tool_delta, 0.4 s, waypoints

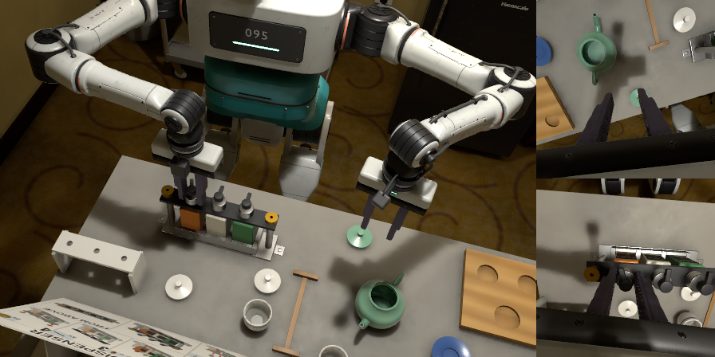R -111 973 660, 0 100 0, 94 0 -34, 31. L 266 928 566, 0 100 0, -90 0 43, 42. Base. Camera 1110, 4 81 59, 100 -5 0

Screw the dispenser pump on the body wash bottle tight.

R499499501500499555469 L500500500
